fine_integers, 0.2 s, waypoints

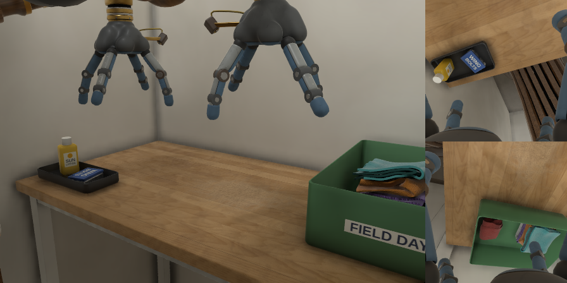R 431 -230 244, 5 0 -100, 81 -58 4, 195, tips 0 -110 179, 146 0 158, 0 110 179, -146 0 158. L 453 154 227, 0 0 -100, 37 -93 0, 195, tips 0 110 178, 146 0 157, 0 -110 179, -146 0 158. Base. Camera -181 -481 339, 83 50 -25, 52 -86 0
43118,-22969,24385,27749,14242,675,19540,0,-10952,17854,14597,15,15751,7,10980,17883,-14598,6,15765,45269,15358,22689,-30826,-5980,-9,19540,0,10990,17836,14568,6,15742,-5,-11012,17888,-14567,17,15767,0,0,0

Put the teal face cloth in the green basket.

42253,-22190,24375,27436,14758,737,19540,0,-10953,17850,14583,18,15808,8,10970,17890,-14612,6,15771,44937,15025,22760,-30829,-5984,24,19540,0,11010,17827,14601,7,15713,-5,-11002,17896,-14515,18,15837,2,18,3
